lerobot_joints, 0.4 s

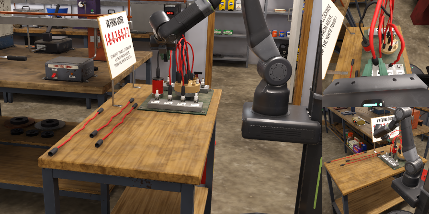R joints -12 31 96 -45 70 121, 532 -96 249, 3 -67 -74, -100 -6 2, 17. Torso joints 498. Base. Camera 190 1677 576, 19 -94 -30, -98 -20 2
{"j1.pos": -12.2, "j2.pos": 31.1, "j3.pos": 95.6, "j4.pos": -45.1, "j5.pos": 69.6, "j6.pos": 120.9, "grip.pos": 15, "t1.pos": 498.4, "forward.pos": 0.0, "left.pos": 0.0, "turn_left.pos": 0.0}

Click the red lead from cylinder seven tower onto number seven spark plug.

{"j1.pos": -10.5, "j2.pos": 44.6, "j3.pos": 95.7, "j4.pos": -54.3, "j5.pos": 61.1, "j6.pos": 134.9, "grip.pos": 0, "t1.pos": 498.5, "forward.pos": -0.2, "left.pos": 0.1, "turn_left.pos": 0.0}
